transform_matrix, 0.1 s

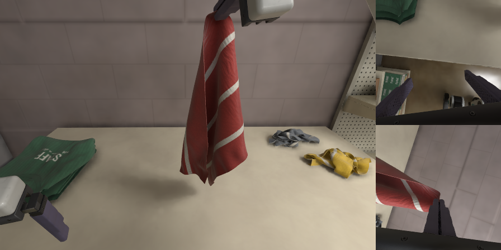R 586 -67 1392, 95 17 -28, 25 18 95, 2. L 361 308 1011, 25 7 -97, 27 -96 0, 128. Base. Head 0 27. Camera 162 0 1355, 89 0 -45, 0 -100 0
right matrix: -0.208 0.251 0.945 0.586 0.969 0.181 0.166 -0.067 -0.130 0.951 -0.281 1.392; gripper: 0.002
left matrix: 0.931 0.268 0.247 0.361 0.259 -0.963 0.071 0.308 0.257 -0.002 -0.966 1.011; gripper: 0.128
base: 0.000 0.000 0.000
head: 0.000 0.470

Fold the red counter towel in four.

right matrix: -0.209 0.251 0.945 0.586 0.969 0.182 0.166 -0.066 -0.130 0.951 -0.281 1.392; gripper: 0.004
